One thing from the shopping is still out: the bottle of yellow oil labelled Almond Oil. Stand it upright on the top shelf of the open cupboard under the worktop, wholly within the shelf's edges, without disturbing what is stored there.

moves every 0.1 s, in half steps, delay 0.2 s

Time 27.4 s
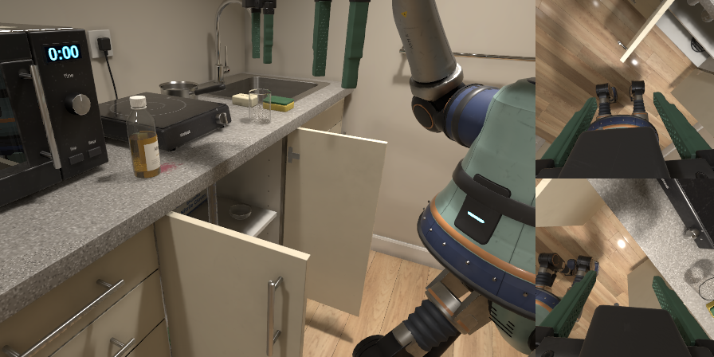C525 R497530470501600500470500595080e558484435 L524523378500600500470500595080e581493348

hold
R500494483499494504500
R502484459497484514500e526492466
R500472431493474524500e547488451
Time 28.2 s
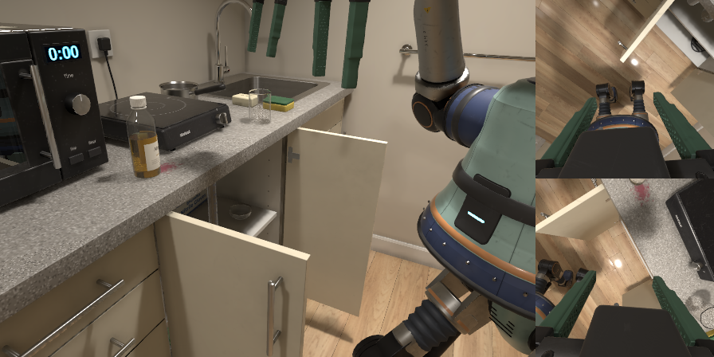C525 R496524453481598491451499587080e568482427 L524523378500600500470500595080e581493349

R425516417473500541500e517504475
R412534446474514536500
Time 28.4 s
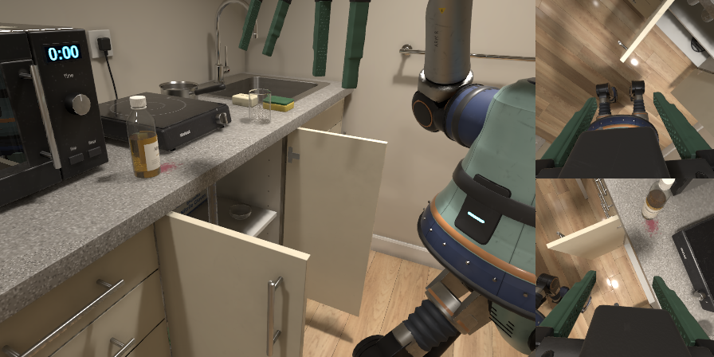C525 R492522441467592480443498582080e573481421 L524523378500600500470500595080e581493349

R401548470478526532500
R404558496485534525500
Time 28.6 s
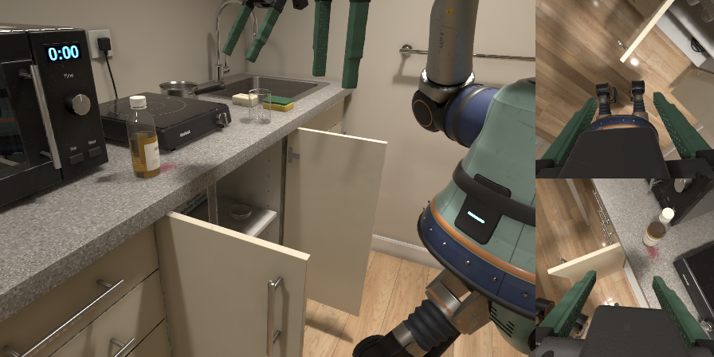C525 R483525433453584472445498584080e575482418 L524523378500600500470500595080e581493348

R407562510488536522500
R419558517491534517500e461522491
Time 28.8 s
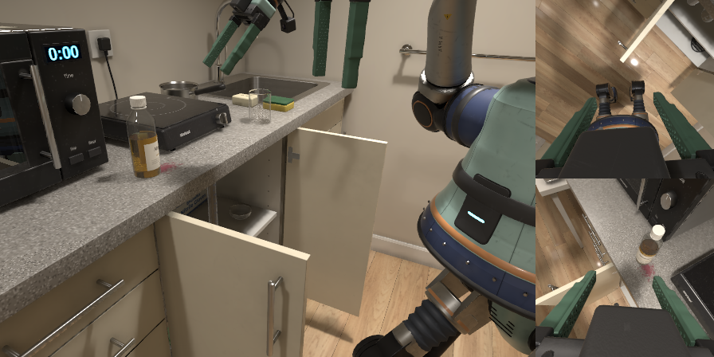C525 R473530430442576472455499589080e573484416 L524523378500600500470500595080e581493348

R436548520494530511500e467516501
R460530516497520508500e480510503
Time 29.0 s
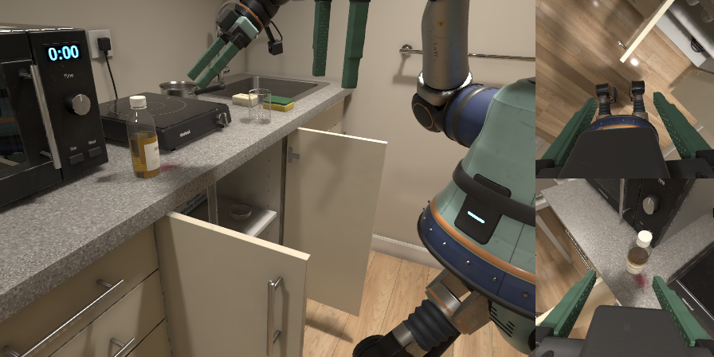C525 R463537432433570477467499594080e569487414 L524523378500600500470500595080e581493348

R484514507e492504500
R497502503500502500500e499500499
